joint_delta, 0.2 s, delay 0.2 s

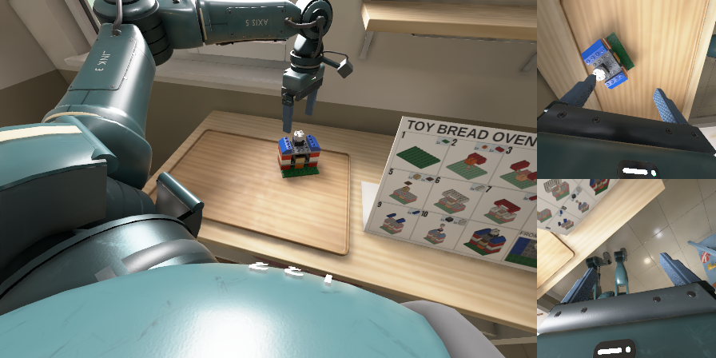R joints -21 137 35 106 -47 84 -143, 396 -264 329, 0 0 -100, 0 -100 0, 110. L joints 113 50 -109 88 -74 90 -52, 502 290 216, -1 -1 -100, -100 -4 1, 100. Torso joints 368. Base. Head 40 48. Camera 90 51 495, 52 43 -74, 64 -77 0

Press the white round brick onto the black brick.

done
